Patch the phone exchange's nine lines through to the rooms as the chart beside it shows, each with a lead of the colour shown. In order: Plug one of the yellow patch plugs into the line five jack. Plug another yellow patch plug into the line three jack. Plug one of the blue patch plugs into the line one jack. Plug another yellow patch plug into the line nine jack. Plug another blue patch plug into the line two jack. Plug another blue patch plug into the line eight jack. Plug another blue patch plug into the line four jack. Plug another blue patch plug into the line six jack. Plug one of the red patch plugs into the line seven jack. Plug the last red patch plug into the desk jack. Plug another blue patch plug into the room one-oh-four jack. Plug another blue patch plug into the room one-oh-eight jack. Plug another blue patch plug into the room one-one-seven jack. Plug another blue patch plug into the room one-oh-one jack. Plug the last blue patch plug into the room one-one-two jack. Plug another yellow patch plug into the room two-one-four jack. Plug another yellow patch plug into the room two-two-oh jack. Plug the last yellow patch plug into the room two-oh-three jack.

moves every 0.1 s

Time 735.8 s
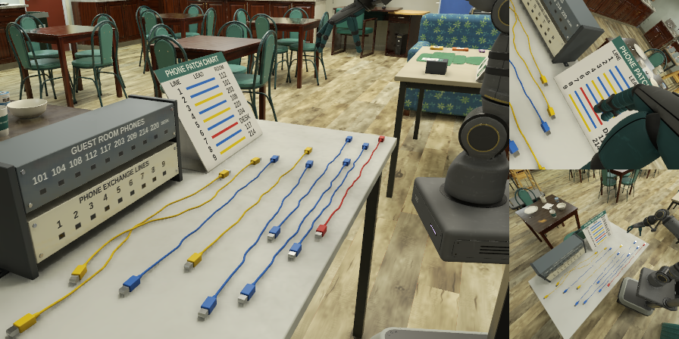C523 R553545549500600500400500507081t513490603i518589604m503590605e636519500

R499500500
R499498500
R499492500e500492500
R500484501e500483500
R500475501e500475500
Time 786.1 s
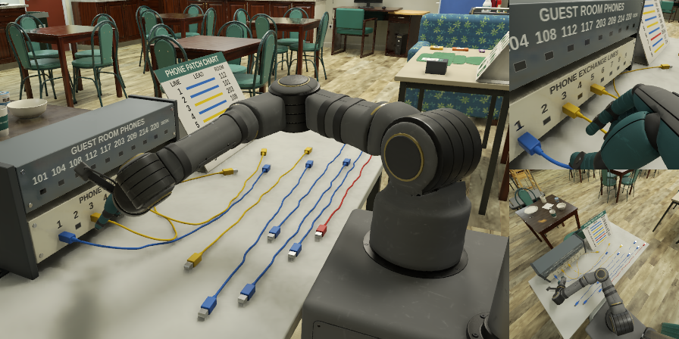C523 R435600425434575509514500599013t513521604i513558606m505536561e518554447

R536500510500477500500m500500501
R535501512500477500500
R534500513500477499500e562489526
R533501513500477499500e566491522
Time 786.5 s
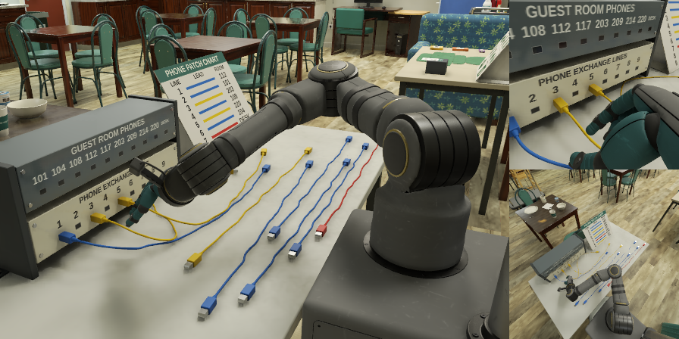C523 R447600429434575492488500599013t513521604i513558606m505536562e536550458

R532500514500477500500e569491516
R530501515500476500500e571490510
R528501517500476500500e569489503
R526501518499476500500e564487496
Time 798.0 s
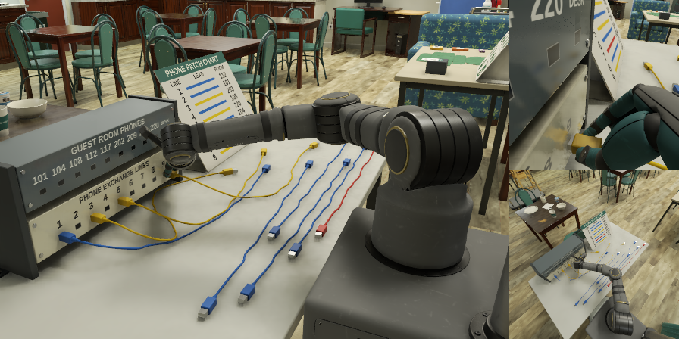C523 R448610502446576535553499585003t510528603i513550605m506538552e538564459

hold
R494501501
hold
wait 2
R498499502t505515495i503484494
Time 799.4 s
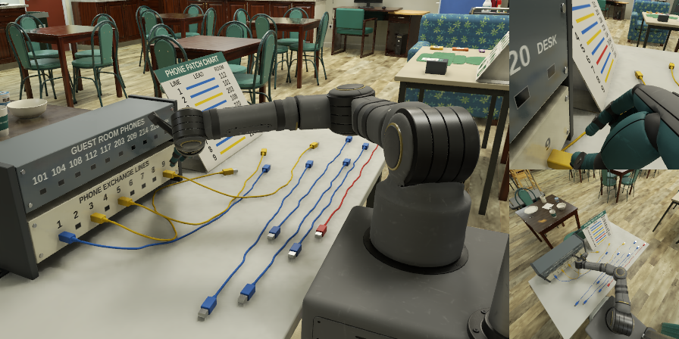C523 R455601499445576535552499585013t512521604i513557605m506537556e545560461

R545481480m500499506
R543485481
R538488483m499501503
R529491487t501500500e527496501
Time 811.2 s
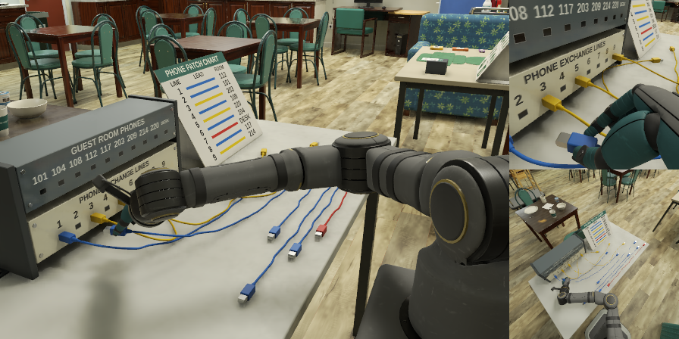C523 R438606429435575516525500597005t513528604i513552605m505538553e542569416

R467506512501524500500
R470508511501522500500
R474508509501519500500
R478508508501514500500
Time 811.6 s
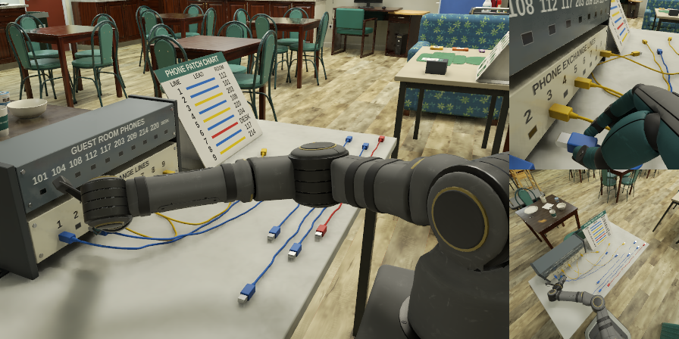C523 R429609433442575532548500588005t513528604i513552605m505538553e524570407

R481506507501509501500
R487504505
hold
R498500501500500500500
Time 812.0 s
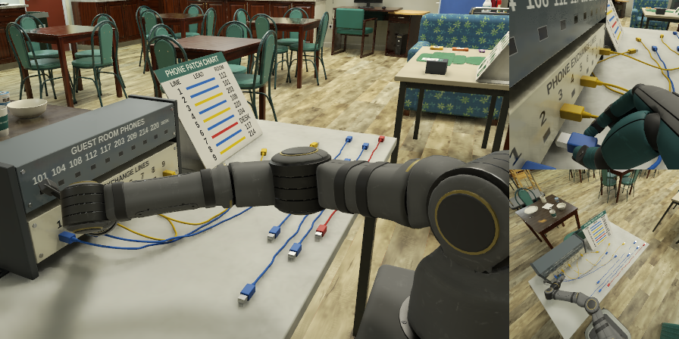C523 R425610435443574536553499585005t513528604i513552605m505538553e517570401

hold
hold
hold
R497499502
R493499504499499499500
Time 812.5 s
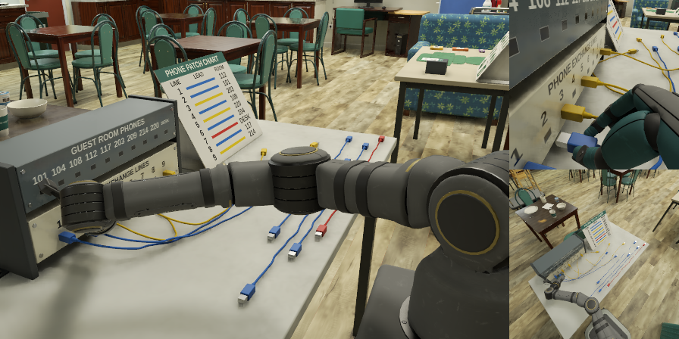C523 R424610435443574535552499585005t513528604i513552605m505538553e517570401

R491499505
R491499505
R491500505
R492500504
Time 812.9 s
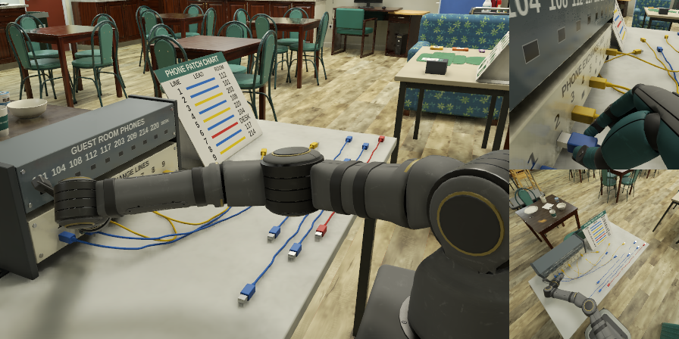C523 R421610437444575534552500586005t513528604i513552605m505538553e514569398

R494500503
R496500502500500500500
hold
R498500501i502490497
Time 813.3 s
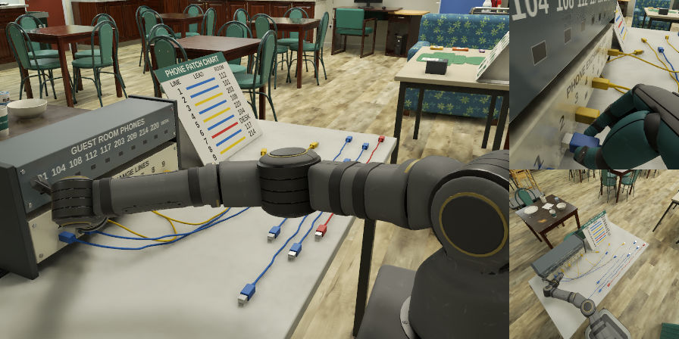C523 R420610437444575534552500585004t512528604i513552605m505538553e513569396

hold
hold
R498500501t503515495i503483494m500500501
R497500501t505525489i505474487
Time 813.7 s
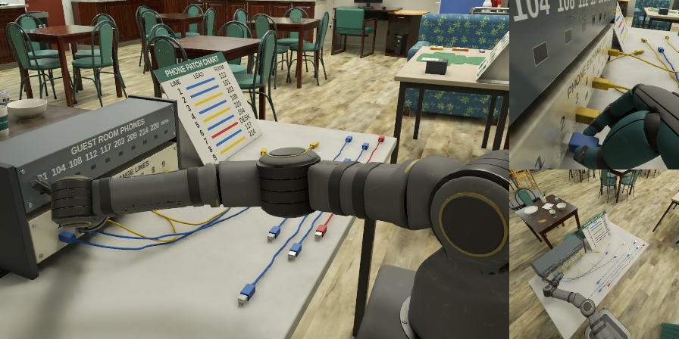C523 R420610437444575534552500585004t512528604i514551605m505538553e512569396

R497500501t505528486i505471484
Rt505529486i505470484
hold
Rm500500499
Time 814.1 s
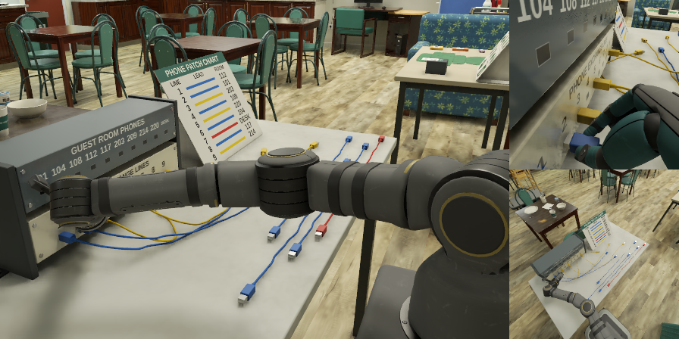C523 R420610437444575534552500585003t511529604i514551605m505538553e512568396

Rt506528486
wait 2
R496501501
R495501501
R494500501
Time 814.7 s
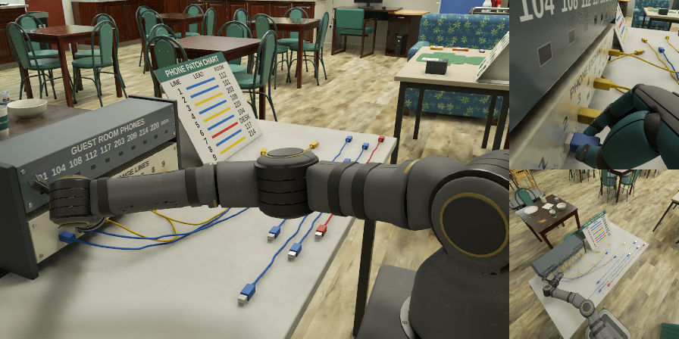C523 R420610437444575535552500585002t511530603i513551605m505538552e511568395

R494500501
R494501502
R493501501
R493501501t508527487i506470484
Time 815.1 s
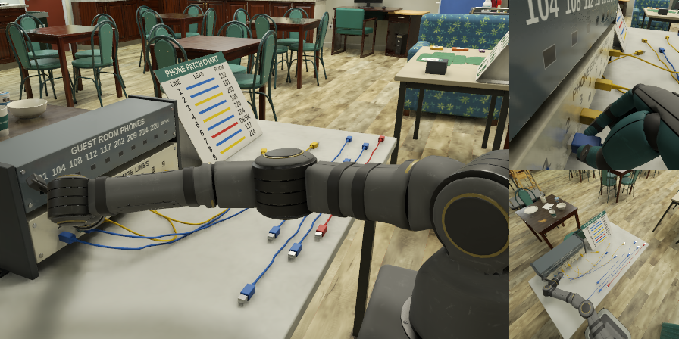C523 R419610438444576535552500585002t510530603i513552605m505538552e510568394

R492502501
R492502502
hold
R494501501t505528486
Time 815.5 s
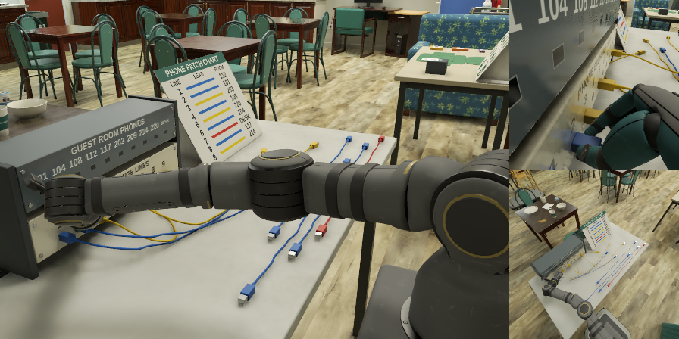C523 R418610438444576535552500585002t511530603i513552605m505538552e509568392

hold
hold
hold
R499500502t505521491i504476489
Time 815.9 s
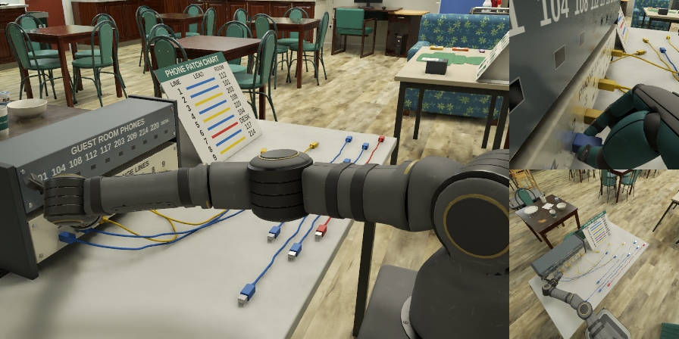C523 R418610438444576535552500585002t509531603i513552605m505538552e509568392

R502498503t502507498i502491498
R502496503t500499500i499500500
R502493502t500499500i499501500
R505485500t500499500i499502500
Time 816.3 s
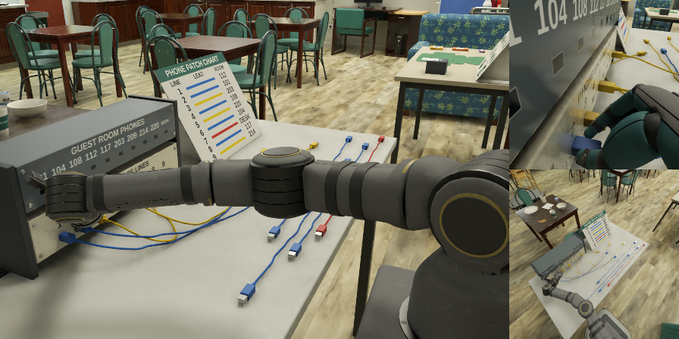C523 R418609438444575534552500586006t508527604i513553606m505538552e510568394

R510478497t501500500i500503500
R522475492t501495500i500505500m500500501
R533475486t502494500m500500502e531498532
R543478482t503495501i500502500m500500506e538502534
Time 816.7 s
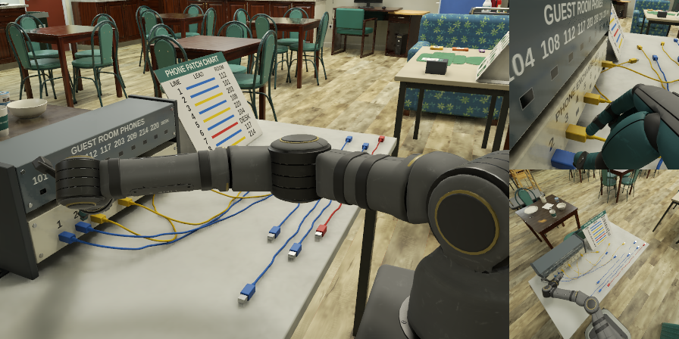C523 R425601435444575534552500586012t510523604i513558606m505537554e516565401

R546480480m500500506
R544484481m500499504
R538487483m500500502
R530491487m500500502
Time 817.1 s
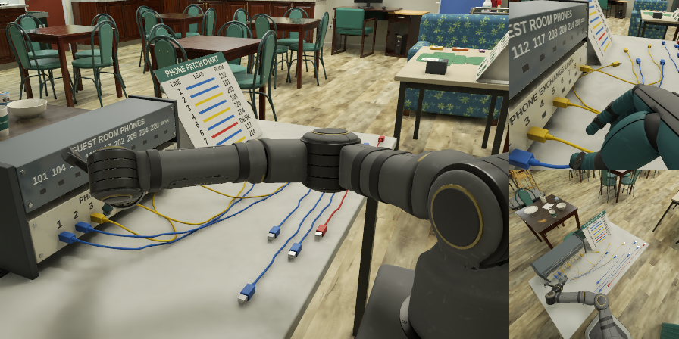C523 R439596429443575534552500586014t512521605i513558606m505537559e528566410

R521493491
R513496494m500500502e508495505
Rm500500502
hold
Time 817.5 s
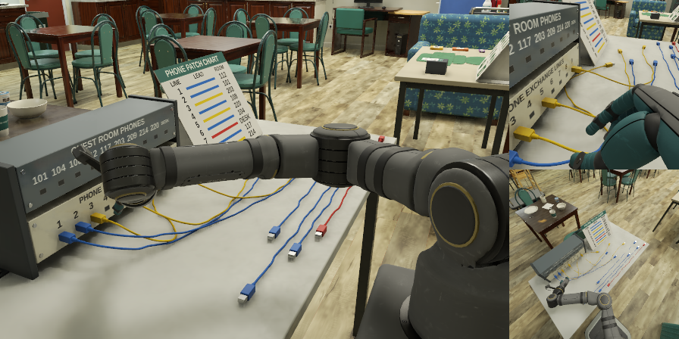C523 R443594427444575534552500586014t512521605i513558606m505537561e532565413

hold
hold
B500496500
B500483500
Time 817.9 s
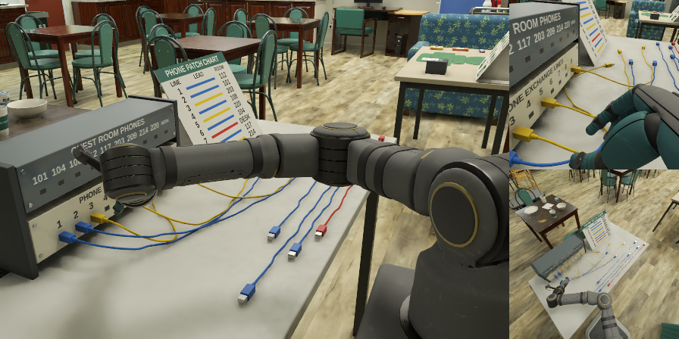C523 R444594428444575535552499586014t512521605i513558606m505537562e532564413

R501500502 B500468499
B501458499
B501458499
B500468500
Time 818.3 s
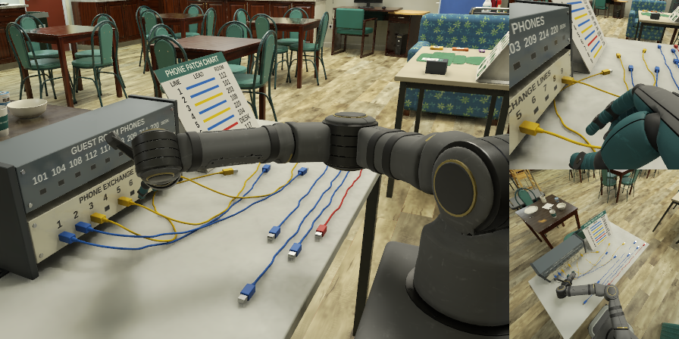C523 R451595445444575534552500585014t512521605i513558606m505537562e538564428

B500484500
hold
hold
hold
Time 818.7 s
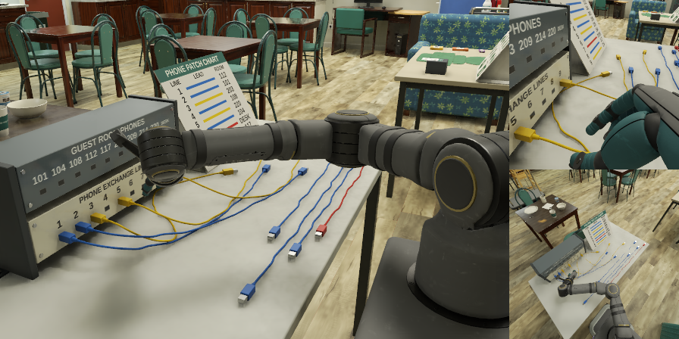C523 R451594446444575534552500585014t512521605i513558606m505537562e540565431

hold
hold
hold
hold
Re499488501
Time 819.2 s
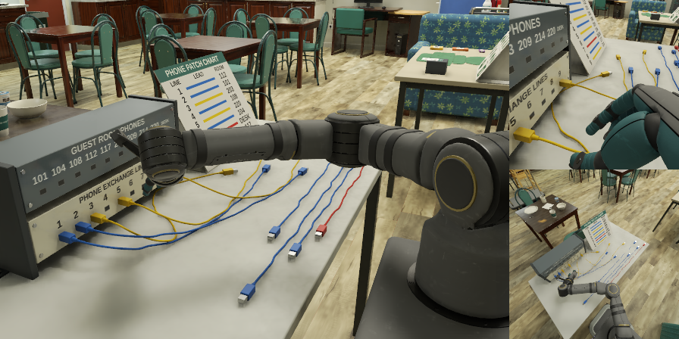C523 R451594446444575534552500585014t512521605i513558606m505537562e540565431

Re500477502
hold
hold
R505500502500497500500e505451500
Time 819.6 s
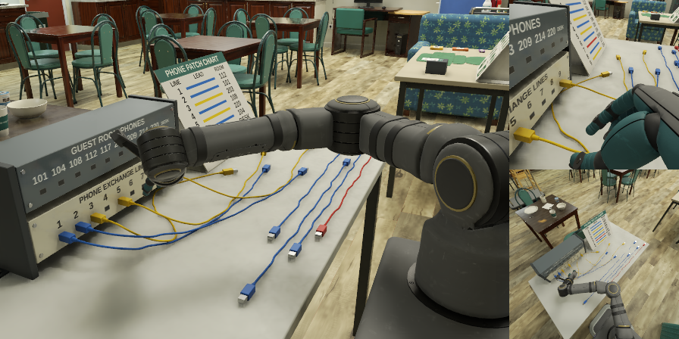C523 R451595446444575534552500586014t512521605i513558606m505537562e540559432

R510501504500494500500
R519501507500490500500
R526503509499486500500
R531503511499481500500
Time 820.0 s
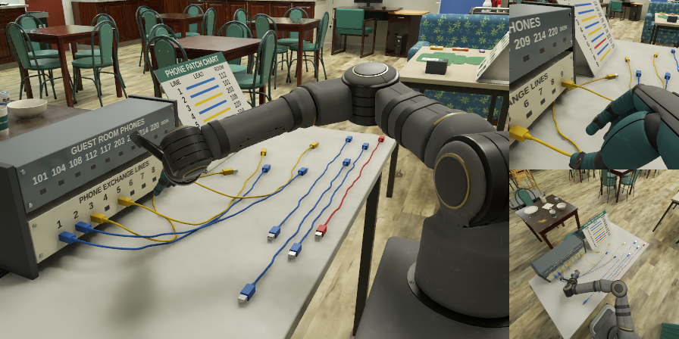C523 R457595448440575528541499591014t512521605i513558606m505537562e547546434

R535503512499478500500
R538503512500476500500
R539503512500476500500e572494503
R540503512500475500500e571495496
